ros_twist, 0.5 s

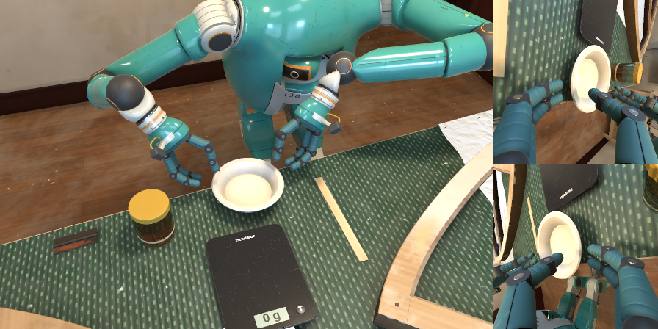R 403 -352 85, 36 54 -76, -13 -78 -61, 36, tips 0 -27 146, 12 26 147, -12 26 147. L 407 -164 80, 31 -63 -71, 7 -73 68, 37, tips 0 28 145, 12 -27 146, -12 -27 146. Camera 1010 -420 713, -68 19 -71, 27 96 -1

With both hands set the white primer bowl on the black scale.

right_twist: {linear: {x: 0.029, y: 0.046, z: -0.063}, angular: {x: 0.00, y: 0.00, z: 0.00}}
right_gripper: {position: 0.036}
right_thumb: {thumb_x: 0.000, thumb_y: -0.005, thumb_z: 0.002}
right_index: {index_x: 0.000, index_y: 0.006, index_z: 0.002}
right_middle: {middle_x: 0.000, middle_y: 0.006, middle_z: 0.002}
left_twist: {linear: {x: 0.028, y: -0.051, z: -0.059}, angular: {x: 0.00, y: 0.01, z: 0.00}}
left_gripper: {position: 0.035}
left_thumb: {thumb_x: 0.000, thumb_y: 0.007, thumb_z: 0.003}
left_index: {index_x: 0.000, index_y: -0.003, index_z: 0.002}
left_middle: {middle_x: 0.000, middle_y: -0.003, middle_z: 0.002}
